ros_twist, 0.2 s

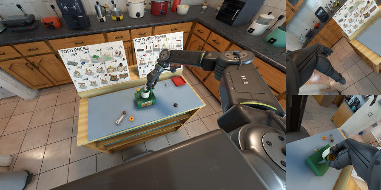R 516 -211 968, 1 -1 -100, -31 95 -1, 18, tips 12 24 104, 20 54 106, 5 55 105, -9 36 47, -18 35 43. L 325 489 1186, 0 0 -100, -100 0 0, 81, tips 13 10 103, 18 -89 104, 3 -89 105, -11 -90 102, -24 -88 86. Base. Head -17 54. Camera 122 -20 1465, 56 -17 -81, -29 -96 0

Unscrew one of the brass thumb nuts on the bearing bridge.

right_twist: {linear: {x: -0.003, y: 0.005, z: -0.003}, angular: {x: 0.03, y: 0.05, z: 1.30}}
right_gripper: {position: 0.003}
right_thumb: {thumb_x: 0.000, thumb_y: 0.000, thumb_z: 0.000}
right_index: {index_x: 0.000, index_y: 0.000, index_z: 0.000}
right_middle: {middle_x: 0.000, middle_y: 0.000, middle_z: 0.000}
right_ring: {ring_x: 0.000, ring_y: 0.000, ring_z: 0.000}
right_little: {little_x: 0.000, little_y: 0.000, little_z: 0.000}
left_twist: {linear: {x: 0.000, y: 0.000, z: 0.000}, angular: {x: 0.00, y: 0.00, z: 0.00}}
left_gripper: {position: 0.081}
left_thumb: {thumb_x: 0.000, thumb_y: 0.000, thumb_z: 0.000}
left_index: {index_x: 0.000, index_y: 0.000, index_z: 0.000}
left_middle: {middle_x: 0.000, middle_y: 0.000, middle_z: 0.000}
left_ring: {ring_x: 0.000, ring_y: 0.000, ring_z: 0.000}
left_little: {little_x: 0.000, little_y: 0.000, little_z: 0.000}
cmd_vel: {linear: {x: 0.000, y: 0.000}, angular: {z: 0.00}}
head: {pan: 0.00, tilt: 0.00}
